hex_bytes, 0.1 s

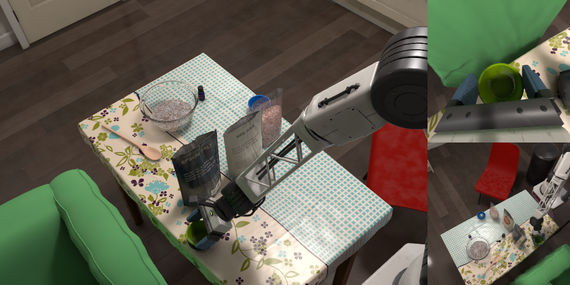R -147 1203 656, -73 64 -24, -31 0 95, 82. Camera 1284, -6 77 63, 100 8 0

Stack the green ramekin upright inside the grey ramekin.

7D580681A80080080039A
